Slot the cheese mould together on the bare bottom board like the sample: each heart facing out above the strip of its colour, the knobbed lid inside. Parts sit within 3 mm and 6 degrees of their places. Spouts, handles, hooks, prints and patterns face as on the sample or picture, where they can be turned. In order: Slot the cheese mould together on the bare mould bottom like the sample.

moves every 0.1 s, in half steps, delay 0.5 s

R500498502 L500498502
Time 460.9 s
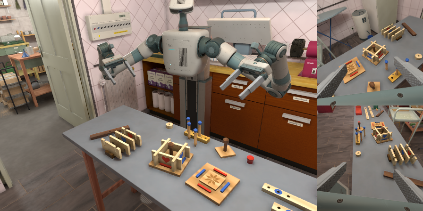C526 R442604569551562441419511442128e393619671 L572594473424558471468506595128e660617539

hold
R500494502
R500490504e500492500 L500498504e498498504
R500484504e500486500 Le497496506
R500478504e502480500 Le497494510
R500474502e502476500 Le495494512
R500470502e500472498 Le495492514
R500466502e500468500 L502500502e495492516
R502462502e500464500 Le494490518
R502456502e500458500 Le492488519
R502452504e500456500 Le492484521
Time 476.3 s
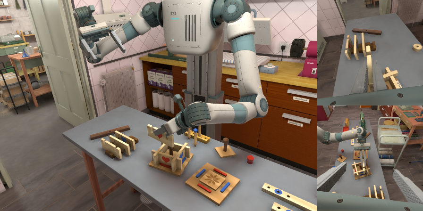C526 R444550492551562440419511442128e396565593 L494629454442560555569500573011e600607465

L593516406
L589528410
L578546423
L562556438
L544564458500502498500
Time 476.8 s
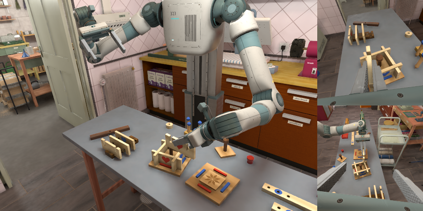C526 R444550492551562440419511442128e396565593 L512630435443560556570500572011e609601459

L527562474
L513550489
L506536497
L504520500
L502508502498500500500
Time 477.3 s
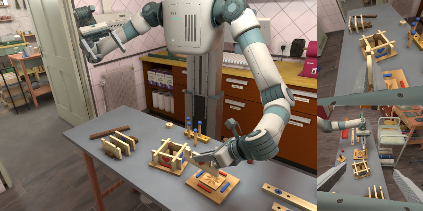C526 R444550492551562440419511442128e396565593 L529636417443559557571500571011e612594451

hold
hold
hold
hold
hold
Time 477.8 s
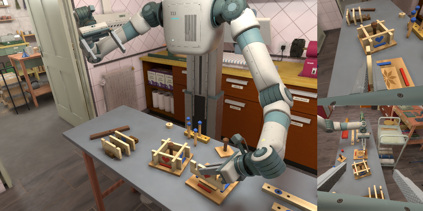C526 R444550492551562440419511442128e396565593 L532647413444560557571499570011e609593449

hold
L500496502
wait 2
L500500502
L500504502
L500506502
L502510502
L502510502
L502512504
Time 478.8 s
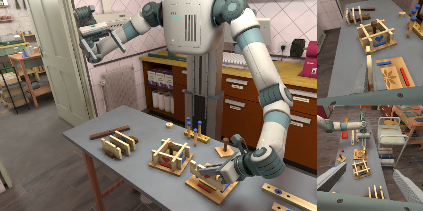C526 R444550492551562440419511442128e396565593 L532647413444560557571500570011e609593449

L500512502
L500512502
L500512502
L500512502
L502512502
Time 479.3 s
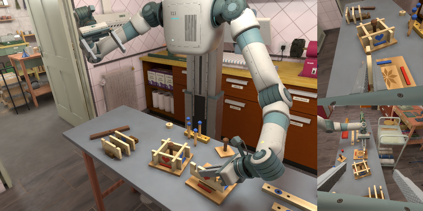C526 R444550492551562440419511442128e396565593 L532649413444560557571500570011e609593449

L502512502
L502512502
L500512502
L500512502
L502508502e488506503
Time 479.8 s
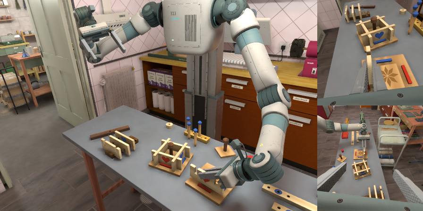C526 R444550492551562440419511442128e396565593 L532652413444560557571500570011e607594449

L502506502e490506503
Le492504501
hold
hold
L500498502500500500513
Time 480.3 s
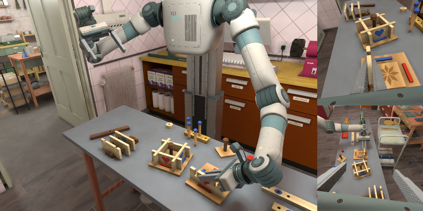C526 R444550492551562440419511442128e396565593 L532655413444560557571500570011e606594449

hold
hold
hold
hold
hold
hold
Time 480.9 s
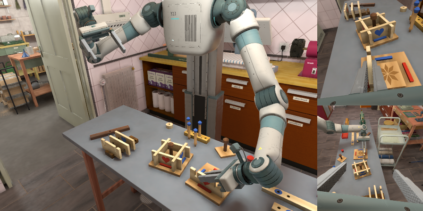C526 R444550492551562440419511442128e395565593 L532655413444560557571500570024e606595450

L500488502
L500476502
L498454504
L495438506
L474424518
L449420531
L419432551502498502500e478518516
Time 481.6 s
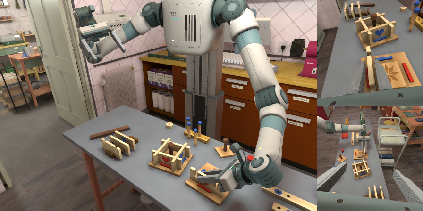C526 R444550492551562440419511442128e395565593 L532654413444560557571500570024e606595450

L398448563e460526520
L385470571e443532525
L381482573502498502500e437532524
L379492573e431530524
L379494573502498502500e427528525
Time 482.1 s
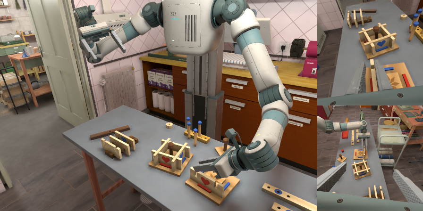C526 R445550492551562440419511442128e395565593 L527641416444560557571500570024e609594450

L379496573502498502500e423526525
L379496571e421522527
L381498571502496502500e419520526
L379496571e417516528
L381498573e415514530
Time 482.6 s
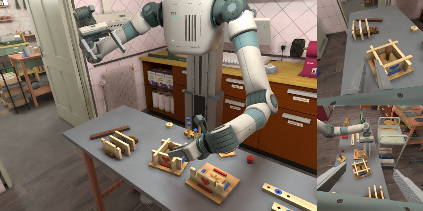C526 R444550492551562440419511442128e396565593 L500636432443559557570500571024e597602456

L381496573500498502500e411510530
L381496571502498502500e411508530
L381498571502498502500e409504530
L381500571e409500532
L383504571500496502500e408494534
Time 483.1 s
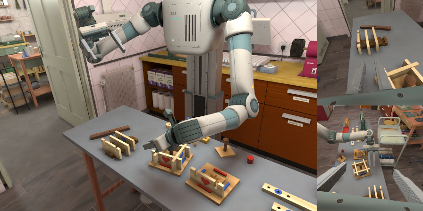C526 R444550492551562440419511442128e396565593 L477636445441558556569500572024e584605461

L391510566e414492534
L404518559e423490533
L423528547500498502500
L443534533
L466534521
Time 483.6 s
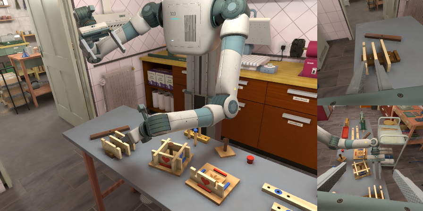C526 R444550492551562440419511442128e395565593 L451636460440557557568499573024e565607467

L485528511
L498516504
L502508502
hold
hold
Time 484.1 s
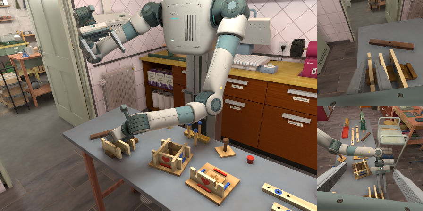C526 R444550492551562440419511442128e396565593 L433642471439556556567500574024e550605474

hold
hold
hold
L504496498
hold
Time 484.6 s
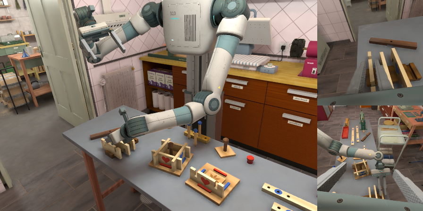C526 R444550492551562440419511442128e396565593 L431645472439556556567500574024e548605475

L504498498
hold
L504498500
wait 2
L502504502
L500512504
L495524508
L491534511
L487538515
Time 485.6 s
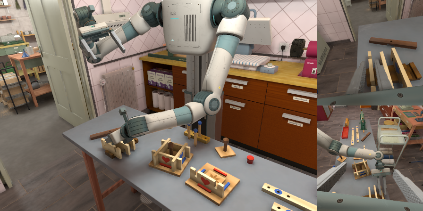C526 R444550492551562440419511442128e396565593 L432645472439556556567500574024e548605475

L486538517
L487532515
L489524513
L493516509
L495510506
